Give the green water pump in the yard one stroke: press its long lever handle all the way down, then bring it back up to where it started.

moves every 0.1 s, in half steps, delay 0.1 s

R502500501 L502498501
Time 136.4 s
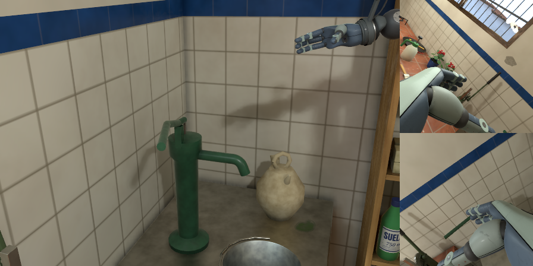C521 R569530480423518439440513579081t513490603i518589604m503590605r489590602e638490440 L593529350433496574574491567080t513510603i518411604m503411605r489410602e694533288

R488504501504500501500t500503501i500497501m500496500r500496500
R467510498511502503500t500505501i500495501m500495500r500495500e485502498
R439518496520504505500m500495500r500495500e461506493
R416524494529506507500t500505500i500495500m500495500r500495500
R402530495535506508500t500502500i500499500m500499500r500496500
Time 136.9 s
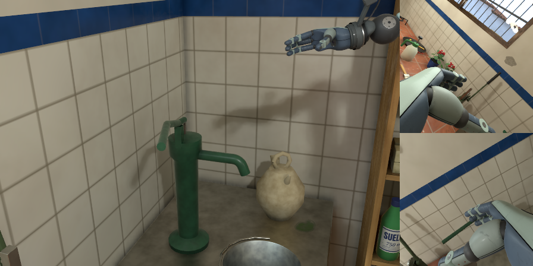C521 R559533479422523442441503581077t513494604i518584605m503585605r490585602e634490439 L593528350433496574574491567080t513510603i518411604m503411605r489410602e694533288

R398530494537506507500t500513502i500493501m500496500e425526481
R403528497536506505500t500502500i500498500m500498500
R408526496537504507500t500507501i500496501
R413528497538502505500t500514500i500493501m500496500
R415528498538502505500t500497499i500502499m500499500
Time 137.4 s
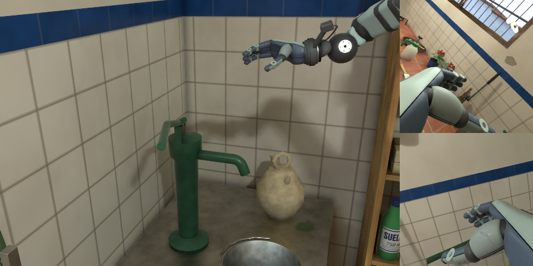C521 R533542478418536456445472579065t513502605i518579606m503581605r490581602e613498433 L593528350433496574574491567080t513510603i518411604m503411605r489410602e694533288

R419528499538500503500t500493499i500503499
R423528498538500503500
R428528501536498504500m500501500e448558472
R434526500536496504500
R441526502538496503500
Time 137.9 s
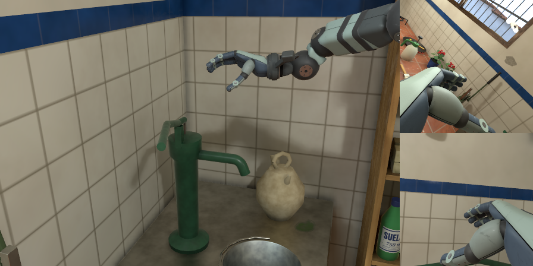C521 R511550478418548469445445563069t513499605i518580605m503580605r490581602e596513426 L592528350433496574574491567080t513510603i518411604m503411605r489410602e694533288

R447528501538496503500
R453528501537494501500
R459530502535492502500
R466530502536490504500
R471530499536488504500
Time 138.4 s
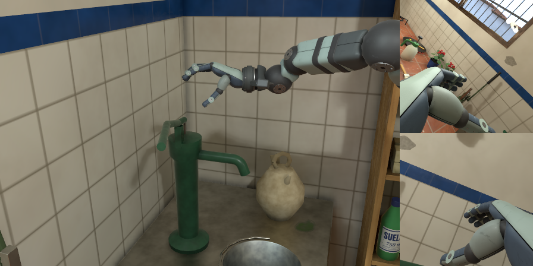C521 R498558478419555482442427537069t513498605i518580605m503580605r490581602e587524426 L593528350433496574574491567080t513510603i518411604m503411605r489410602e694533288

R477526499533490502500e473548500
R485524499527490502500e478542501
R493518498521492501500e484532502
R498512500515494502500
R500508500509496502500
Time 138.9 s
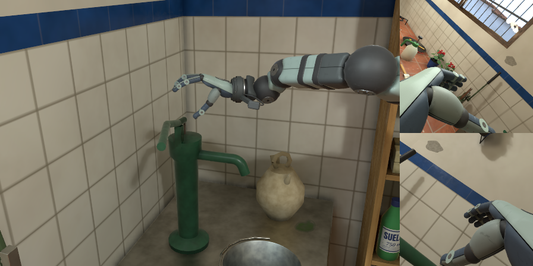C521 R493564478419558488441420513069t513498605i518580605m503580605r490581602e580535427 L592528350433496574574491567080t513510603i518411604m503411605r489410602e694533288

R502502501
hold
L502500501
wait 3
R505496503
hold
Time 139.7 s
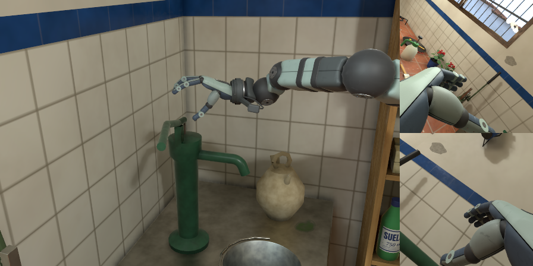C521 R492566478419558489442419509069t513498605i518580605m503580605r490581602e579537427 L592529350433496574574491567080t513510603i518411604m503411605r489410602e694533288

hold
R502502501
R494516499502500500500t500503500i500497500m500496500r500496500
R485534498t500504500i500495500m500495500r500495500
R470554495t500504500m500495500r500495500
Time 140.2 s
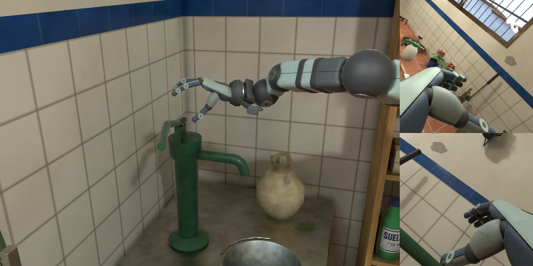C521 R492567478419558489441419508069t513499605i518580605m503580605r490581602e579537427 L593529350433496574574491567080t513510603i518411604m503411605r489410602e694533288

R459564494t500504500i500496500m500495500r500495500
R451566492t500504500i500495500m500495500r500495500
R446562491t500504500m500495500r500495500
R449552492t500504500i500495500m500495500r500495500
R453540493t500504500i500495500m500495500r500495500
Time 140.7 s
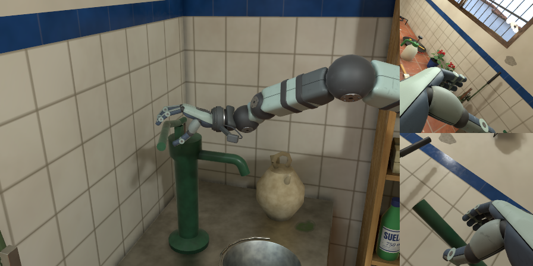C521 R479585476419558489441420508053t513505605i518572605m504571605r490572602e575541436 L592529350433496574574491567080t513510603i518411604m503411605r489410602e694533288

R464530495t500504500i500495500m500495500r500495500
R472522496t500504500i500495500m500495500r500495500
R481516497t500504500i500495500m500495500r500495500
R489512497t500504500i500495500m500495500r500495500
R496506499t500504500i500495500m500495500r500495500
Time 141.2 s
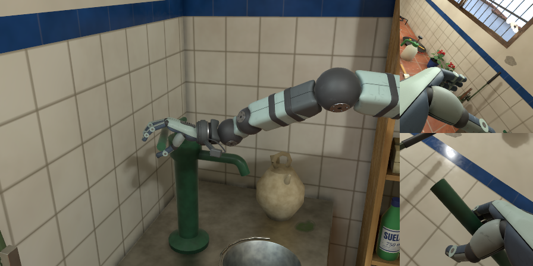C521 R470593475420558490441420508040t513511605i518564605m504563605r490564602e572548443 L592529350433496574574491567080t513510603i518411604m503411605r489410602e694533288

Rt500505500i500495500m500495500r500495500
Rt500505500i500495500m500495500r500495500
Rt500505500i500495500m500495500r500495500
Rt500505500i500494500m500495500r500495500
Rt500505500i500494500m500495500r500495500
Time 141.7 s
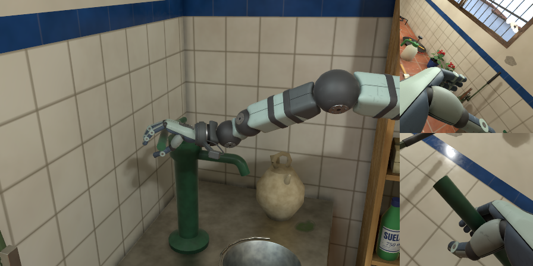C521 R469593475419558490441420508026t513518605i517556605m504556605r490557602e572549444 L592529350433496574574491567080t513510603i518411604m503411605r489410602e694533288

Rt500505500i500494500m500495500r500495500
R503498497t500506500i500494500m500495500r500495500
Rt500506500i500494500m500495500r500495500
Rt500506500i500494500m500495500r500495500
Rt500506500i500494500m500495500r500495500
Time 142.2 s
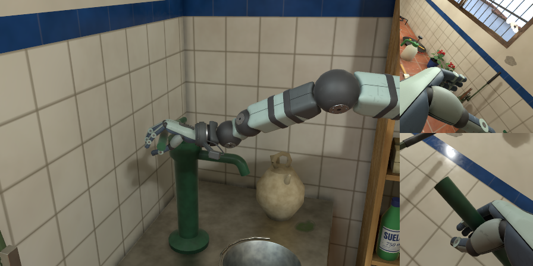C521 R470593474419558490441420508010t513525605i517548606m504548605r490549602e572549443 L592529350433496574574491567080t513510603i518411604m503411605r489410602e694533288

Rt500506500i500495500m500495500r500495500
Rt500506500m500495500r500495500
R502504500502500500500t500506500
R501518498505500497500i500498499m500499499r500497500
R501536496511500495500t501511496i499492497m500498498r500495500
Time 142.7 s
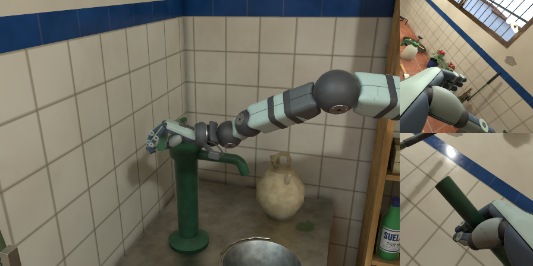C521 R469594474420559490441420507000t513533605i518543606m504542606r490542602e572549443 L592529350433496574574491567080t513510603i518411604m503411605r489410602e694533288

R501554494517500492500t503523488i498483493m500494496
R503578495524502488500t505533477i497475487m501490494
R503596497529502485500t504525484i498478489m501492496
R509606502531502484500t503514491i498484492m501497498
R513610509531500484500t502503497i499490496m501500500e500578498
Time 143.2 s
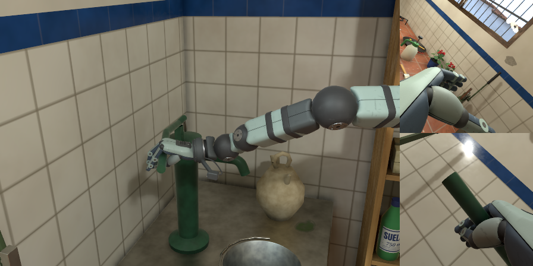C521 R469609473426568503432427492000t512544600i518543606m504539603r490538603e571558442 L592529350433496574574491567080t513510603i518411604m503411605r489410602e694533288

R514610517533502484500t500496500i500494498m499502501
R516610523534502486500t499492502i501496499m499503502
R518610531534502486500t498493502
R521610536534502486500
R525608543535502485500
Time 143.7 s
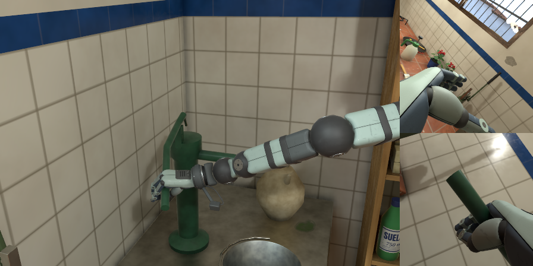C521 R470631477436574521423441475000t513539601i520546606m503539604r490538602e571574443 L593529350433496574574491567080t513510603i518411604m503411605r489410602e694533288

R529606551535504485500
R530598554532504486500i499495498
R529586553528502489500t500505498i498491497m501499499
R528570549523500492500t502519490i497482493m501494497
R527558543517500494500t502524486i497480490m501492495r501496497
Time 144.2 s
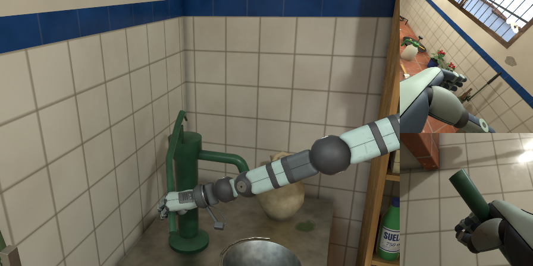C521 R474651486447573543416461463000t512537602i519544606m503541605r490538602e574589451 L593529349433496574574491567080t513510603i518411604m503411605r489410602e694533288

R526546537512500497500t501514492i498484493m500495497r501497498 L501498506
R524530529508500500500t500505497i500490496m500498498r500499499 L504496507
R520522524504500501500t499496501i501497499m501500500r499502501
Rt499494502i501498500m501501501r499503501
R519522520r500502501 L501498506
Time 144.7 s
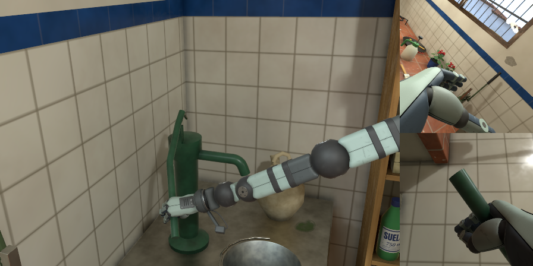C521 R476656490451572550414467461000t512539600i519544606m503541604r490536601e576593455 L593529349433496574574491566080t513510603i518411604m503411605r489410602e694533288

R516516517500498502500
R515506511495496505500i499494498
R511492501490496509500
R509478494486496510500i498495498
R505462486481496513500t499503499i498493498m500499499 L504498507
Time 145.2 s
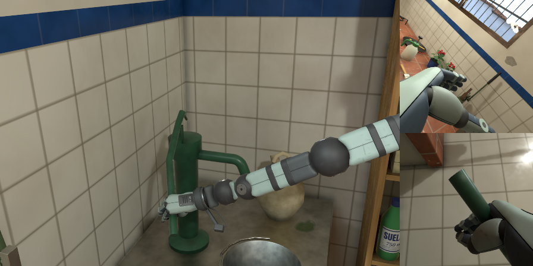C521 R474653487448573545415462463000t512536602i519544606m504542605r490538602e575590452 L592529349433496574574491567080t513510603i518411604m503411605r489410602e694533288

R503448479473496517500t498499500i499496499m500500499
R503438477469496518500i499496499e489462474
R503434481469494518500t499499500e493462479
R504430483468494520500
R505426486468496520500i499494498
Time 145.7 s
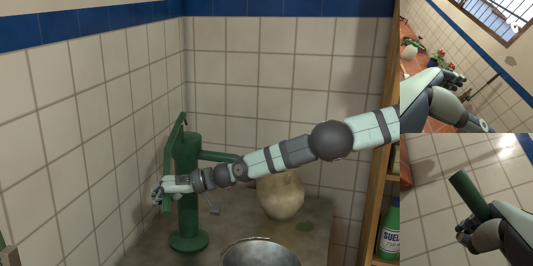C521 R470633478438575525421444474000t511536601i518545606m504542604r490538602e572577443 L592529350433496574574491566080t513510603i518411604m503411605r489410602e694533288

R506422490468496520500m500499500
R507422496468498520500t498500501
R510420500468498522500 L503498503
R511418503468498522500
R512424507470498520500t499500500
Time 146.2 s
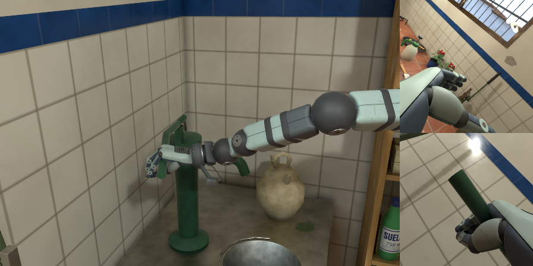C521 R468609473427569503431428492000t511536602i518544606m504542605r490538602e571560441 L592529350433496574574491567080t513510603i518411604m503411605r489410602e694533288

R515434511474498519500e502468510
R515450511479500515500e502478508
R515466509485500514500e500486510
R512476507489500513500e500492510
R510484506
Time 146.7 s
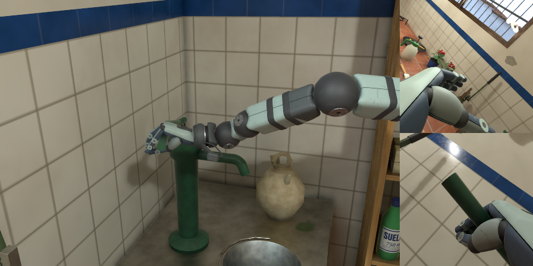C521 R469595474421561491438422506000t511536602i518543606m504542605r490538602e572550442 L592529350433497574574491567080t513510603i518411604m503411605r489410602e694533288

hold
hold
hold
R504498501t499496501i500501500m500504501r499505502
Rt498479504i501520503m499521504r497521505 L504498501
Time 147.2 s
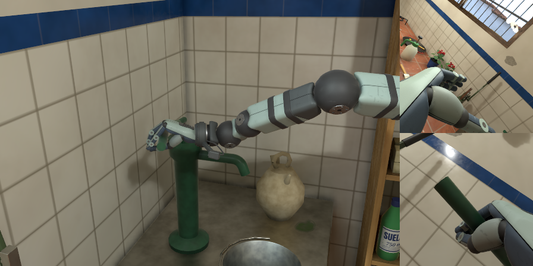C521 R469593474419558490441420508000t511535602i518542605m504542605r490538602e572549443 L592529350433496574574491567080t513510603i518411604m503411605r489410602e694533288

R506496501t499463502i501536501m499538502r497539503
R508494500t500459499i500538500m500538500r499542499
R508492500t502471497i499530496r501529497
R511492501m501515497r503514497
R513490501r502509498
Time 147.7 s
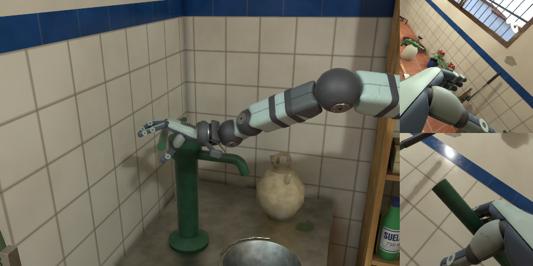C521 R471592475419558490441420508079t511492604i518585606m503584607r488584604e572548442 L592528350433496574574491567080t513510603i518411604m503411605r489410602e694533288

R517488502
R523482503t501499500
R532478504r500501499
R543472506
R551466506500498500500
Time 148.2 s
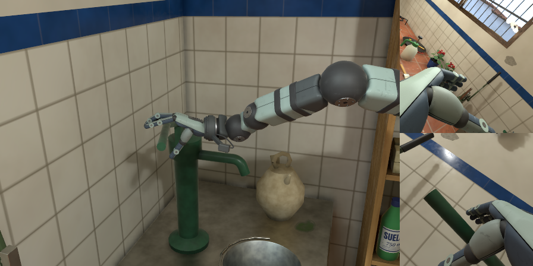C521 R476588475419558490441419508081t512489603i517589604m504589605r489590602e573544439 L592528350433496574574491567080t513510603i518411604m503411605r489410602e694533288

R559460504500496500500
R565458503500494500500
R566460502500492500500
R562464499500490498500
R553470497500490498500
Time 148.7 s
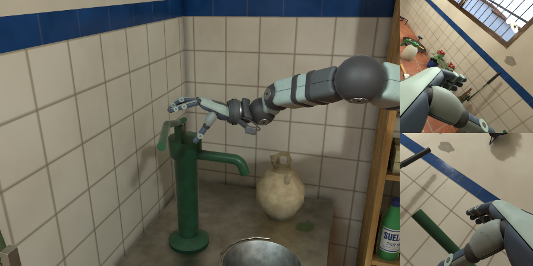C521 R492578476420558486441419506081t512489603i517589604m504589605r489590602e577540430 L593528350433496574574491567080t513510603i518411604m503411605r489410602e694533288

R542478496500490500500
R532484496500492500500
R522488499500494500500
R513494501500496500500
hold
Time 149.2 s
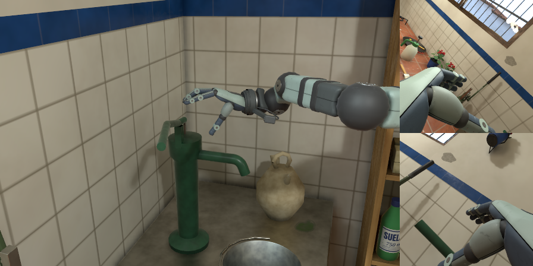C521 R501572475421558481441420501081t512489603i517589604m504589605r489590602e577551423 L592528350433496574574491567080t513510603i518411604m503411605r489410602e694533288

hold
R502498501
hold
hold
hold
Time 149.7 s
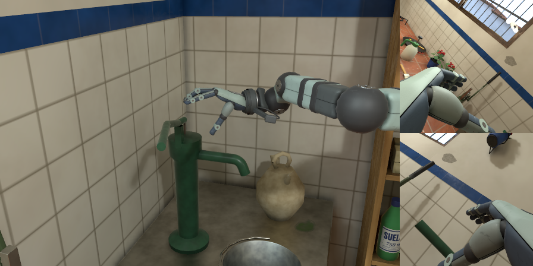C521 R501572475421558480441420501081t512489603i517589604m504589605r489590602e577552423 L593528350433496574574491567080t513510603i518411604m503411605r489410602e694533288

hold
hold
hold
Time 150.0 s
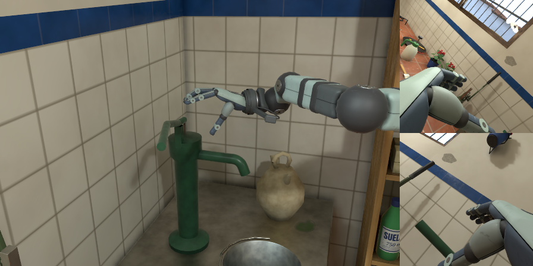C521 R501572475421558480441420501081t512489603i517589604m504589605r489590602e577552423 L593528350433496574574491567080t513510603i518411604m503411605r489410602e694533288

hold
hold
hold
hold
hold
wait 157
done
